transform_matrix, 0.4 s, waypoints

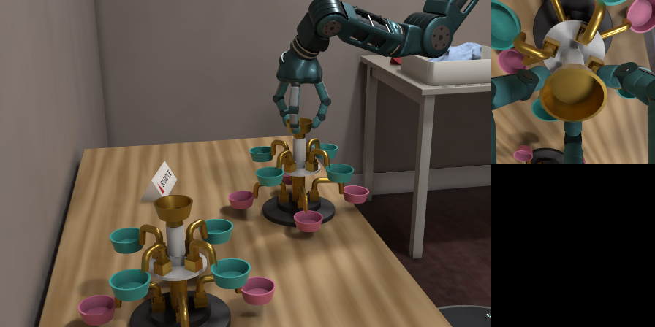R 572 138 210, 0 2 -100, -64 77 1, 49, tips 0 -32 151, 28 16 152, -29 17 152. Base. Camera 779 1456 598, -6 -94 -34, -100 7 -2
matrix: -0.769 -0.640 0.002 0.572 -0.640 0.768 0.016 0.138 -0.012 0.010 -1.000 0.210; gripper: 0.049; thumb: 0.000 -0.032 0.151; index: 0.028 0.016 0.152; middle: -0.029 0.017 0.152
base: 0.000 0.000 0.000

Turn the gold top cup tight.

matrix: -1.000 0.022 0.006 0.573 0.022 1.000 0.007 0.138 -0.006 0.007 -1.000 0.212; gripper: 0.034; thumb: 0.000 -0.025 0.149; index: 0.018 0.011 0.148; middle: -0.018 0.011 0.148
